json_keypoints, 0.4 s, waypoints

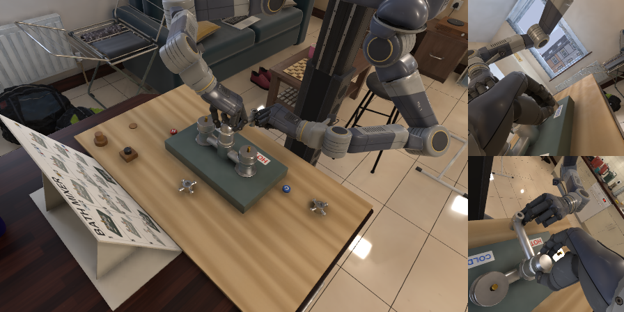R 470 0 173, -1 0 -100, -64 77 1, 31, tips 15 25 124, 24 71 125, 6 70 125, -10 40 64, -21 39 58. L 346 28 125, 13 -70 -70, -12 69 -71, 0, tips 15 -42 124, 24 -52 125, 6 -50 125, -10 -41 61, -22 -40 55. Base. Camera 938 414 713, -53 -43 -73, -68 72 7
{"right": {"points": [471.3, -0.5, 292.7, 486.6, -19.7, 172.6, 454.3, 19.5, 172.9], "thumb": [14.6, 24.7, 124.3], "index": [24.0, 70.8, 125.4], "middle": [6.1, 70.1, 125.2], "ring": [-9.8, 40.1, 64.0], "little": [-21.2, 38.9, 57.6]}, "left": {"points": [330.0, 111.8, 209.5, 344.3, 34.9, 118.0, 346.7, 21.1, 132.2], "thumb": [15.5, -41.9, 124.2], "index": [23.6, -51.8, 124.9], "middle": [6.4, -50.1, 125.1], "ring": [-9.8, -41.2, 60.7], "little": [-21.5, -40.3, 55.1]}, "base": [0.0, 0.0, 0.000]}

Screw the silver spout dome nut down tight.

{"right": {"points": [470.3, -2.6, 292.9, 469.2, -18.8, 172.8, 471.6, 16.0, 173.1], "thumb": [17.4, 43.9, 119.3], "index": [22.1, 59.6, 123.4], "middle": [6.1, 61.0, 122.1], "ring": [-9.7, 40.1, 59.7], "little": [-20.1, 39.9, 53.9]}, "left": {"points": [329.4, 110.9, 209.6, 343.7, 34.2, 117.8, 346.1, 19.9, 132.4], "thumb": [15.4, -46.3, 123.0], "index": [22.4, -49.8, 124.5], "middle": [6.1, -47.9, 124.0], "ring": [-9.9, -40.7, 61.2], "little": [-21.3, -40.3, 55.1]}, "base": [0.0, -0.1, 0.000]}
